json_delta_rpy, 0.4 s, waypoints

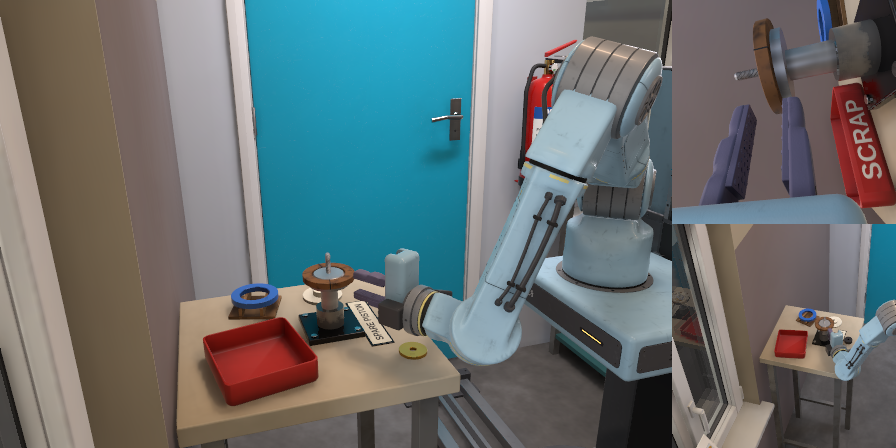R 565 94 84, 57 -82 0, 1 1 -100, 21. Camera 774 805 442, -22 -92 -32, -97 25 -4

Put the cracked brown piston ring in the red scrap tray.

{"arm": {"position": {"x": 8.7, "y": -14.9, "z": 1.4}, "rotation": {"roll": 0.0, "pitch": 0.1, "yaw": 0.0}}}
